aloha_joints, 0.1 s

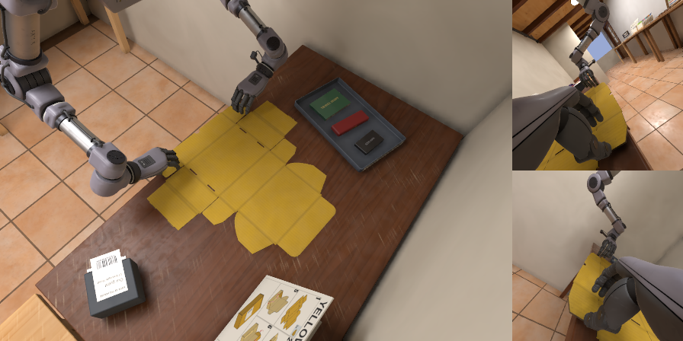R joints -29 18 106 76 -78 -99, 178 -177 836, 0 37 -93, 2 93 37, 36, tips 15 19 125, 22 69 125, 5 70 125, -13 70 122, -33 71 110. L joints -30 18 106 77 -76 -99, 173 173 835, 2 -37 -93, -5 93 -37, 36, tips 15 -18 125, 22 -69 125, 5 -69 125, -13 -70 122, -33 -71 110. Torso joints 693. Base. Camera 730 -384 1769, -31 38 -87, 72 69 5
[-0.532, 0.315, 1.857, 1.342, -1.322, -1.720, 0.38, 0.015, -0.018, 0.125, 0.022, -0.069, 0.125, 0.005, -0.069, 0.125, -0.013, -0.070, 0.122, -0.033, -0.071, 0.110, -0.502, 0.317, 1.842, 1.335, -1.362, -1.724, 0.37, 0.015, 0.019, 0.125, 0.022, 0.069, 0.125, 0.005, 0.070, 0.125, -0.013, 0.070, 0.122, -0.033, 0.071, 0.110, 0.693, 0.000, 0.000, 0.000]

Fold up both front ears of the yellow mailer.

[-0.552, 0.319, 1.919, 1.339, -1.325, -1.677, 0.23, 0.015, -0.026, 0.124, 0.022, -0.070, 0.126, 0.005, -0.069, 0.125, -0.013, -0.070, 0.122, -0.033, -0.071, 0.110, -0.523, 0.321, 1.905, 1.333, -1.365, -1.680, 0.22, 0.015, 0.028, 0.124, 0.022, 0.070, 0.125, 0.005, 0.070, 0.125, -0.013, 0.070, 0.122, -0.033, 0.071, 0.110, 0.693, 0.000, 0.000, 0.000]
